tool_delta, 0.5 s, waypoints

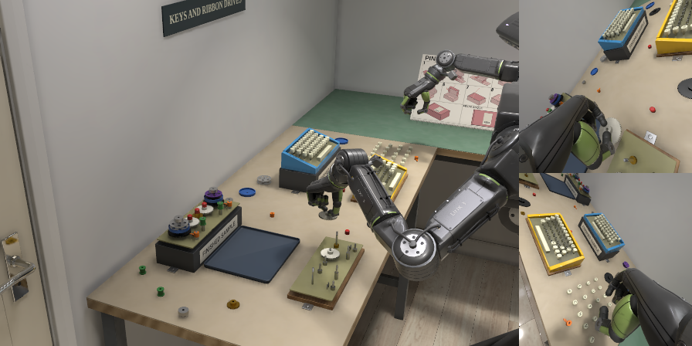R 565 692 2044, -1 100 0, -99 -1 -12, 10, tips 17 29 106, 17 65 108, 6 43 74, -10 40 66, -21 39 59. L 184 763 1416, 0 100 0, 53 0 -85, 3, tips 17 -33 107, 18 -57 109, 6 -44 64, -10 -41 58, -22 -41 53. Base. Camera 1687, 0 41 91, 100 0 0

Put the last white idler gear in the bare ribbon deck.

R500500500500500500501t500500500i500500500m500500500r500500500l501500500 L423580496500501500497t500495498i501505497m500500500r500500500l500500500 B500500500
